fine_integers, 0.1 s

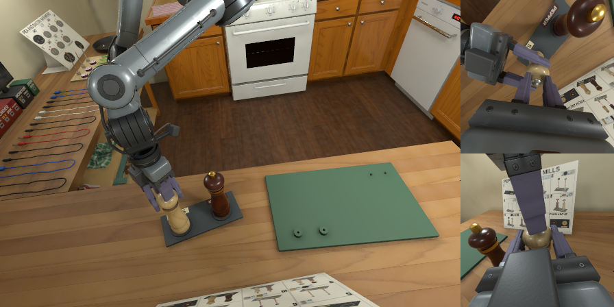R 611 8 156, 65 75 -9, 75 -66 0, 55. L 612 9 193, 0 0 -100, 43 90 0, 26. Base. Camera 898 328 686, -64 -28 -71, -29 95 -11
61136,819,15635,-18034,-8173,-16440,5488,61155,928,19292,6944,30625,-46,2649,0,0,0

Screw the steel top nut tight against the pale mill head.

61097,808,15619,-18054,-8196,-16438,4504,61099,844,19292,-397,31393,-40,49,-1,2,0
